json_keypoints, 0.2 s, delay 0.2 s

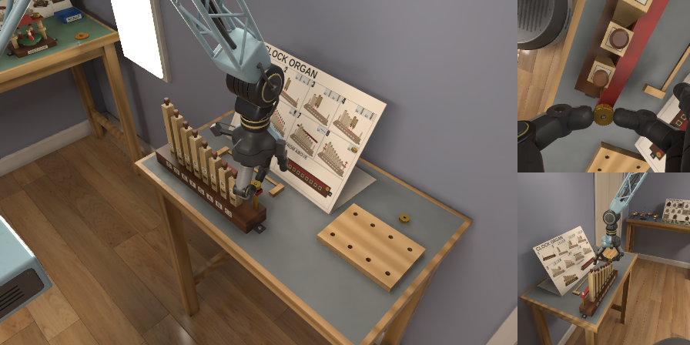R 624 -141 116, 0 1 -100, 96 29 0, 21, tips 0 -24 157, 30 95 176, 0 21 160, -30 96 176. Camera 124 -609 796, 54 49 -68, 67 -74 0
{"arm": {"points": [624.7, -141.7, 235.5, 604.8, -147.1, 115.6, 644.1, -135.0, 115.5], "thumb": [0.0, -23.7, 156.8], "index": [30.3, 94.8, 176.0], "middle": [0.0, 20.7, 159.8], "ring": [-30.3, 95.5, 176.1]}}

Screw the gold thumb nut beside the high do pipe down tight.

{"arm": {"points": [625.0, -140.2, 235.4, 603.7, -146.6, 115.4, 645.6, -132.4, 115.4], "thumb": [0.0, -23.6, 157.7], "index": [30.3, 124.8, 157.0], "middle": [0.0, 20.9, 159.8], "ring": [-30.3, 123.5, 157.2]}}
